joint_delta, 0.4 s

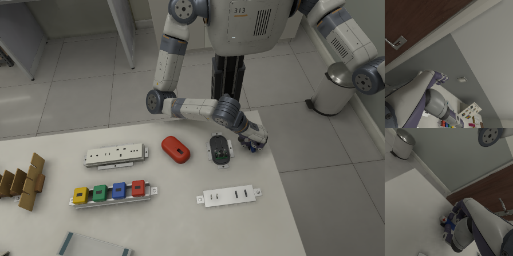R joints 29 23 -37 115 55 -84 -40, 458 -34 2, 21 0 -98, 1 100 0, 4, tips 18 33 106, 19 59 108, 6 44 65, -9 41 58, -21 41 52. L joints 65 22 -2 99 66 -87 100, 606 150 481, 15 -99 2, -91 -13 39, 96, tips 15 12 123, 21 -106 124, 4 -106 125, -13 -107 122, -28 -104 102. Torso joints 849. Camera 848 -258 768, -55 2 -84, 11 99 -5

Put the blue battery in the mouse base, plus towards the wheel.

R519492514515511466518497t500503498i501497498m500500500r499501499l500500500 L502500500499500499501500 T499
